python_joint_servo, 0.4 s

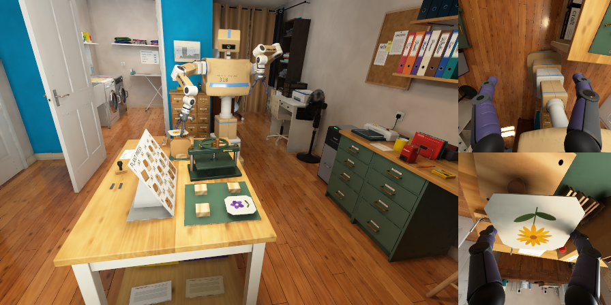R joints 88 42 -120 72 -68 -13 114, 432 -506 921, 6 -37 -93, 99 15 0, 125, tips 0 -73 146, 0 68 146. L joints 124 10 -105 90 -82 33 -102, 388 127 1184, 0 0 -100, 0 -100 0, 126, tips 0 75 146, 0 -74 147. Torso joints 617. Base. Camera 1973 -674 1464, -85 31 -41, 32 94 5
right.servo_j([1.535, 0.739, -2.086, 1.254, -1.191, -0.220, 1.984])
right.gripper.move(0.125)
right.move_thumb(0.000, -0.073, 0.146)
right.move_index(0.000, 0.068, 0.146)
left.servo_j([2.165, 0.181, -1.828, 1.572, -1.432, 0.577, -1.786])
left.gripper.move(0.126)
left.move_thumb(0.000, 0.075, 0.146)
left.move_index(0.000, -0.074, 0.147)
torso.move(0.617)
base.move(0.000, 0.000, 0.000)

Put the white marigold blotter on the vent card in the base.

right.servo_j([1.535, 0.738, -2.086, 1.253, -1.192, -0.220, 1.985])
right.gripper.move(0.110)
right.move_thumb(0.000, -0.060, 0.150)
right.move_index(0.000, 0.051, 0.150)
left.servo_j([2.165, 0.181, -1.828, 1.571, -1.432, 0.577, -1.787])
base.move(-0.012, -0.021, 0.005)
